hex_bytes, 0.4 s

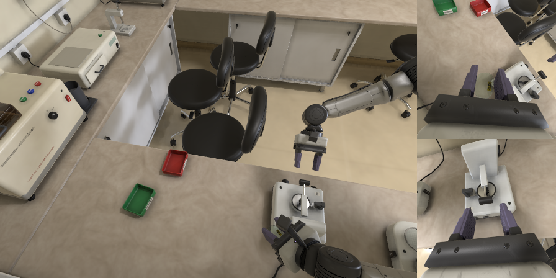R 311 709 379, -18 56 -81, -98 0 21, 50. L 147 624 148, -45 65 61, 80 -1 60, 35. Base. Camera 1636, -3 82 58, 100 4 0

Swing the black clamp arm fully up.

8007FD8728008008007857FB7FC7FC800800800A7E800800800
